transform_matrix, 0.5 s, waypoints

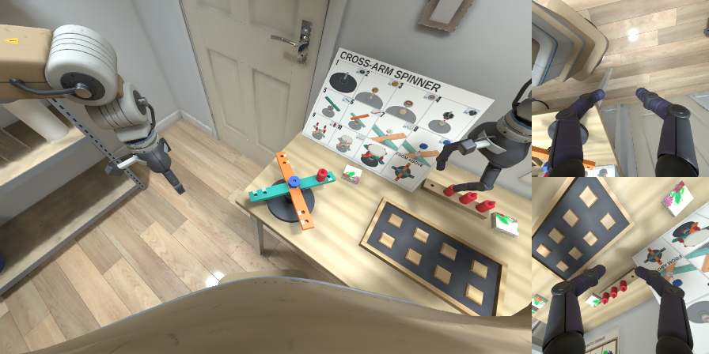R 321 -459 179, 0 0 -100, 99 12 0, 43, tips 0 -30 146, 0 29 146. L 379 218 132, 0 0 -100, 77 64 0, 46, tips 0 31 146, 0 -31 147. Base. Camera 88 -6 587, 54 -3 -84, -6 -100 0
right matrix: -0.118 0.993 0.003 0.321 0.993 0.118 0.001 -0.459 0.000 0.003 -1.000 0.179; gripper: 0.043; thumb: 0.000 -0.030 0.146; index: 0.000 0.029 0.146
left matrix: -0.640 0.768 -0.004 0.379 0.768 0.640 0.002 0.218 0.004 -0.002 -1.000 0.132; gripper: 0.046; thumb: 0.000 0.031 0.146; index: 0.000 -0.031 0.147
base: 0.000 0.000 0.000

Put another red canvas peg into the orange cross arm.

right matrix: 0.166 0.986 0.005 0.352 0.986 -0.166 -0.004 -0.589 -0.004 0.005 -1.000 0.142; index: 0.000 0.030 0.146
left matrix: -0.640 0.768 -0.004 0.380 0.768 0.640 0.002 0.218 0.004 -0.002 -1.000 0.131; gripper: 0.047; index: 0.000 -0.032 0.147
